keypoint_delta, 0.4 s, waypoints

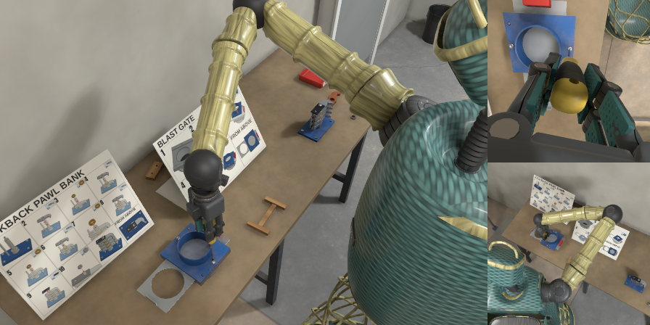R -88 930 625, 0 100 0, 64 0 -77, 31. Base. Camera 2028, 0 74 68, 100 0 0

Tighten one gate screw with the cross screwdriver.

R499499498504501463498501538 B500500500
